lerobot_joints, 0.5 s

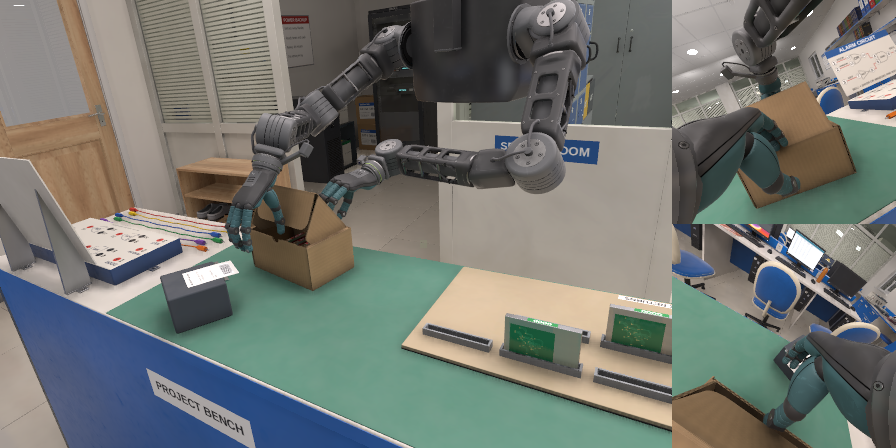R joints 60 12 -60 65 36 -63 37, 697 -25 121, -2 5 -100, 98 19 -1, 80, tips 15 -1 124, 21 94 125, 4 94 125, -13 95 121. L joints 40 17 -85 105 151 84 -80, 493 -60 97, 55 -16 -82, -83 -17 -53, 51, tips 15 -14 125, 21 -79 126, 4 -80 126, -13 -80 122. Torso joints 382. Base. Camera 1102 745 465, -57 -74 -36, -76 64 -10
{"right_j1.pos": 59.6, "right_j2.pos": 12.2, "right_j3.pos": -60.5, "right_j4.pos": 64.5, "right_j5.pos": 35.7, "right_j6.pos": -63.0, "right_j7.pos": 36.8, "right_grip.pos": 83, "right_thumb_x.pos": 15.2, "right_thumb_y.pos": -0.9, "right_thumb_z.pos": 124.1, "right_index_x.pos": 21.0, "right_index_y.pos": 93.9, "right_index_z.pos": 125.4, "right_middle_x.pos": 4.2, "right_middle_y.pos": 94.1, "right_middle_z.pos": 125.3, "right_ring_x.pos": -12.6, "right_ring_y.pos": 94.6, "right_ring_z.pos": 121.3, "left_j1.pos": 39.8, "left_j2.pos": 17.4, "left_j3.pos": -84.9, "left_j4.pos": 105.3, "left_j5.pos": 150.9, "left_j6.pos": 84.4, "left_j7.pos": -80.1, "left_grip.pos": 53, "left_thumb_x.pos": 15.3, "left_thumb_y.pos": -13.7, "left_thumb_z.pos": 124.7, "left_index_x.pos": 21.1, "left_index_y.pos": -79.2, "left_index_z.pos": 125.6, "left_middle_x.pos": 4.1, "left_middle_y.pos": -80.3, "left_middle_z.pos": 125.5, "left_ring_x.pos": -12.9, "left_ring_y.pos": -80.1, "left_ring_z.pos": 121.6, "t1.pos": 382.5, "forward.pos": 0.0, "left.pos": 0.0, "turn_left.pos": 0.0}

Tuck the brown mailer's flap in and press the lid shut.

{"right_j1.pos": 59.5, "right_j2.pos": 12.2, "right_j3.pos": -60.5, "right_j4.pos": 64.5, "right_j5.pos": 35.7, "right_j6.pos": -62.8, "right_j7.pos": 36.8, "right_grip.pos": 86, "right_thumb_x.pos": 15.9, "right_thumb_y.pos": -3.8, "right_thumb_z.pos": 123.5, "right_index_x.pos": 21.0, "right_index_y.pos": 94.0, "right_index_z.pos": 125.4, "right_middle_x.pos": 4.2, "right_middle_y.pos": 94.2, "right_middle_z.pos": 125.3, "right_ring_x.pos": -12.5, "right_ring_y.pos": 94.6, "right_ring_z.pos": 121.1, "left_j1.pos": 36.0, "left_j2.pos": 14.5, "left_j3.pos": -67.7, "left_j4.pos": 107.1, "left_j5.pos": 162.5, "left_j6.pos": 82.4, "left_j7.pos": -96.3, "left_grip.pos": 53, "left_thumb_x.pos": 15.3, "left_thumb_y.pos": -13.8, "left_thumb_z.pos": 124.7, "left_index_x.pos": 21.1, "left_index_y.pos": -79.2, "left_index_z.pos": 125.5, "left_middle_x.pos": 4.1, "left_middle_y.pos": -79.5, "left_middle_z.pos": 125.6, "left_ring_x.pos": -12.9, "left_ring_y.pos": -80.2, "left_ring_z.pos": 121.7, "t1.pos": 382.9, "forward.pos": 0.1, "left.pos": -0.1, "turn_left.pos": 0.0}
